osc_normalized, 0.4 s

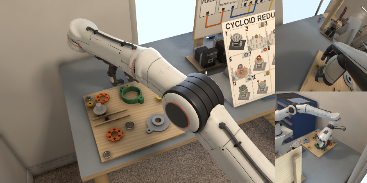R 754 3 37, 2 -1 -100, -20 -98 0, 19, tips 24 38 154, 24 95 157, 9 62 105, -14 57 94, -30 55 85. Camera 107 315 635, 65 -35 -67, -53 -85 -7

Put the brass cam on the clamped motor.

[0.002, 0.011, -0.026, -0.002, 0.001, -0.119, 0.72, 0.000, 0.000, 0.000, 0.000, 0.000, 0.000, 0.000, 0.000, 0.000, 0.000, 0.000, 0.000, 0.000, 0.000, 0.000]
